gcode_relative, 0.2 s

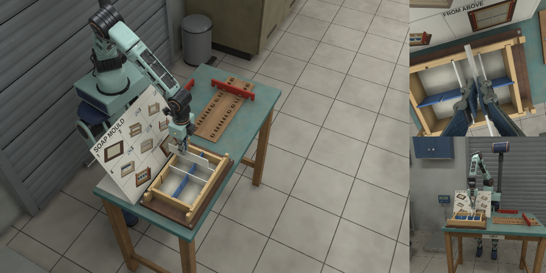R 487 -73 144, -1 1 -100, -15 99 1, 4. Base. Camera 1171 -824 1395, -40 52 -76, 80 60 -1

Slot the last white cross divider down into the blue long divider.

G91 G1 X19.3 Y-49.7 Z-1.9 A0.3 B-0.3 C0.1 S0.0
